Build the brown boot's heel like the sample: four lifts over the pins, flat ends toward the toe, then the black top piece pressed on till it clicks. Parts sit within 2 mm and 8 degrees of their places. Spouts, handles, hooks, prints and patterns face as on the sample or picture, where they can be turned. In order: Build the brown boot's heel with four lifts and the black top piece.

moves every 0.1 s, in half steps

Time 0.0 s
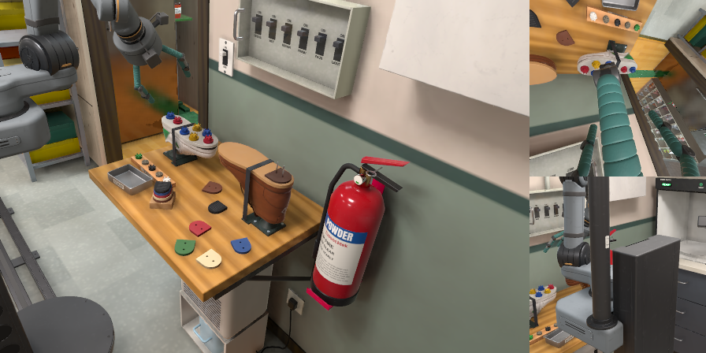C533 R437595507518577562404526496128e380505482

hold
R500496500
R500484500e500484500
R500470500e502468499
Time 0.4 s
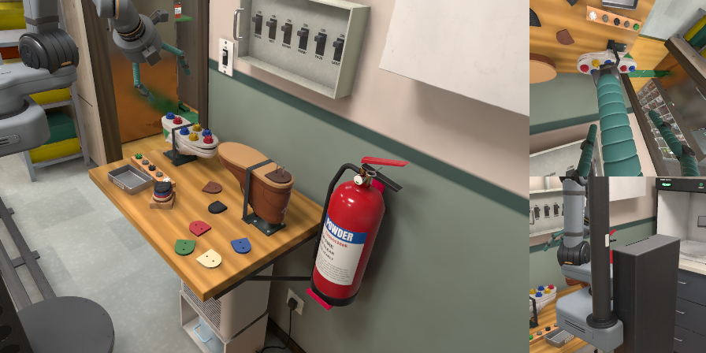C533 R437593507518577562404526496128e379504482

R500458500e500458500
R500448500e495458503
R500448500e495458503
R500456500e500458500
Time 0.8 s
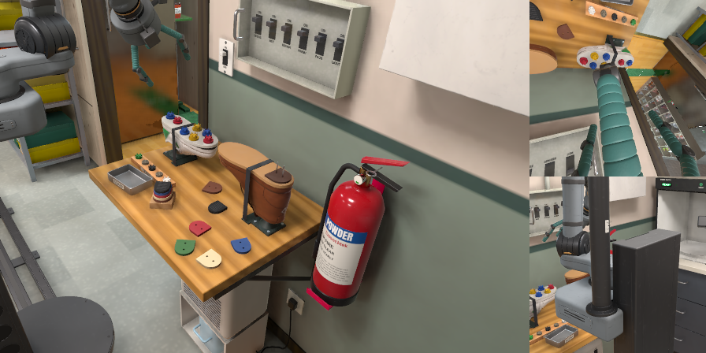C533 R437582507518577562404526496128e379495482

R500458500e500458500
R500460500e501458498
R500460500e501458498
R500460500e502458501
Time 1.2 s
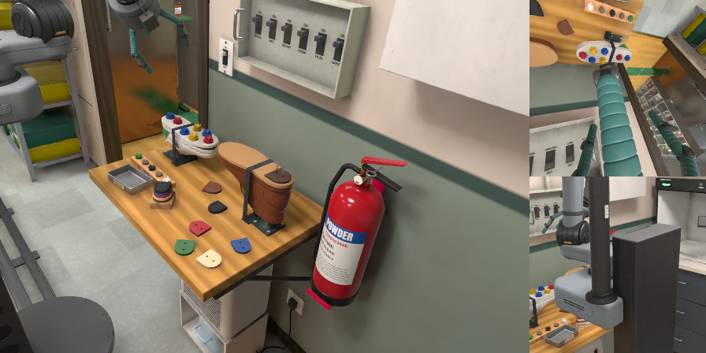C533 R437573507518577562404526496128e379485482

R500460500e502458501
R499464502e502458499
R500474500e507462496
hold
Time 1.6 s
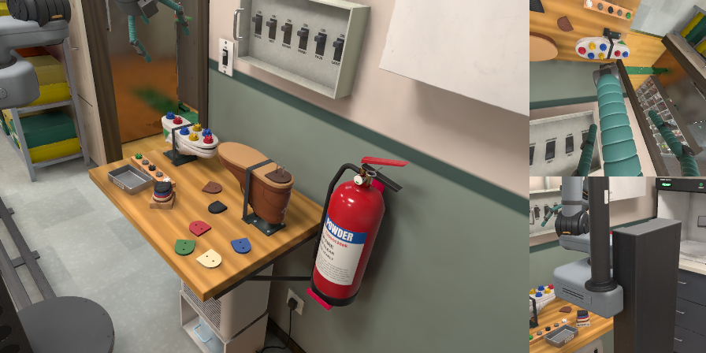C533 R437566507518577562404526496128e379477482

hold
hold
hold
R500498500
